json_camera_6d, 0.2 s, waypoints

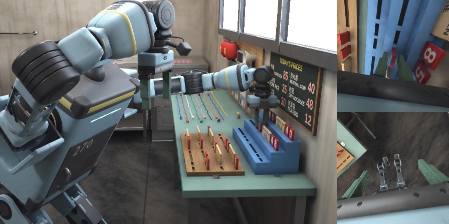R -29 -33 892, 1 96 27, -41 25 -88, 110. L 385 50 1450, 1 96 27, 100 -2 2, 22. Base. Camera 541, -1 -96 -27
{"right": {"position": [-0.029, -0.033, 0.892], "rotation": [0.914, 0.102, -0.393, -0.406, 0.249, -0.880], "gripper": 0.110}, "left": {"position": [0.385, 0.050, 1.450], "rotation": [-0.023, -0.266, 0.964, 1.000, -0.017, 0.019], "gripper": 0.022}, "base": [0.000, 0.000, 0.000]}

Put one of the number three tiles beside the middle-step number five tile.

{"right": {"position": [-0.029, -0.033, 0.892], "rotation": [0.914, 0.102, -0.393, -0.406, 0.249, -0.880], "gripper": 0.110}, "left": {"position": [0.383, 0.035, 1.445], "rotation": [-0.023, -0.266, 0.964, 1.000, -0.017, 0.019], "gripper": 0.022}, "base": [0.000, 0.000, 0.000]}
